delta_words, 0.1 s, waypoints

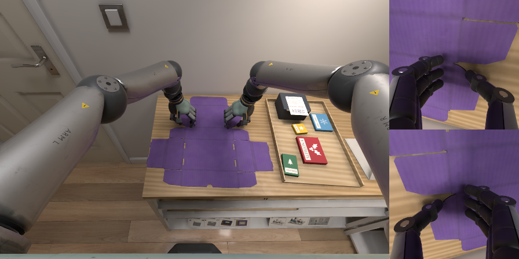R 178 678 546, -20 98 4, -98 -20 3, 34, tips 0 -27 145, 23 25 147, 0 25 147, -23 25 147. L -42 680 557, 20 98 3, -98 20 4, 34, tips 0 27 145, 23 -25 146, 0 -25 146, -23 -25 146. Base. Head 0 53. Camera 1504, 0 80 60, 100 0 0

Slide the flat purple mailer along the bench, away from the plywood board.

R left 4 down 3 away 1 tipaway 0 close 1t500499500i500500500m500500500r500500500 L right 4 down 2 tipaway 0 open 1t500500500i500500500m500500500r500500500 B500500500 E501500
